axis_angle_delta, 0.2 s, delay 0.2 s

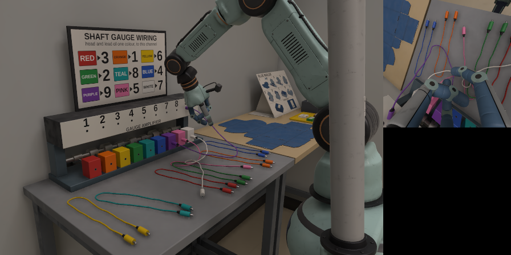R 457 -121 1022, -20 -45 -87, 10 88 -47, 26, tips 0 28 102, 15 8 147, -15 8 146. Base. Camera -174 737 1295, 62 -74 -27, -77 -64 1

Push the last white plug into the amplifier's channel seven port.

position: -3.0 4.0 -1.8; rotation: -0.09 -0.15 -0.98 33.5; gripper: 2.6; thumb: 0.0 0.0 0.0; index: -0.1 0.0 -0.1; middle: 0.0 0.0 0.0
